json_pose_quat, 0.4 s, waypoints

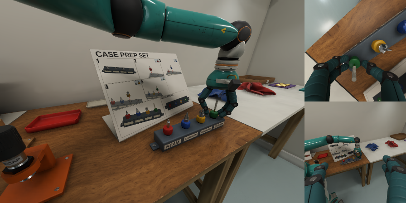R 277 -248 430, 57 74 -35, 78 -62 -4, 126, tips 0 -75 146, 12 74 147, -12 74 147. L 578 104 59, 1 0 -100, -45 89 0, 30, tips 0 24 146, 12 -24 147, -12 -23 147. Head 41 22. Camera 179 60 235, 70 60 -38, 65 -76 0
{"right": {"position": [0.277, -0.248, 0.430], "rotation": [0.261, -0.744, -0.347, -0.508], "gripper": 0.126, "thumb": [0.000, -0.075, 0.146], "index": [0.012, 0.074, 0.147], "middle": [-0.012, 0.074, 0.147]}, "left": {"position": [0.578, 0.104, 0.059], "rotation": [0.004, -0.232, 0.973, 0.000], "gripper": 0.030, "thumb": [0.000, 0.024, 0.146], "index": [0.012, -0.024, 0.147], "middle": [-0.012, -0.023, 0.147]}, "head": [0.708, 0.391]}

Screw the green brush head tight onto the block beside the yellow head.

{"right": {"rotation": [0.261, -0.744, -0.348, -0.508]}, "left": {"position": [0.577, 0.104, 0.059], "rotation": [0.003, -0.280, 0.960, 0.002], "gripper": 0.027, "thumb": [0.000, 0.021, 0.146], "index": [0.012, -0.021, 0.147], "middle": [-0.012, -0.020, 0.147]}}
